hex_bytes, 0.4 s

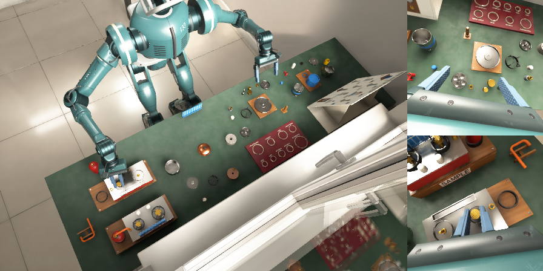R -270 1231 274, 16 83 -53, -96 1 -28, 21. L 456 1174 869, 25 82 -51, -89 0 -45, 110. Base. Camera 1299, 9 92 39, 100 -9 0

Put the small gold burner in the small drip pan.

7E4802829800800800D48800800800800800800000800800800
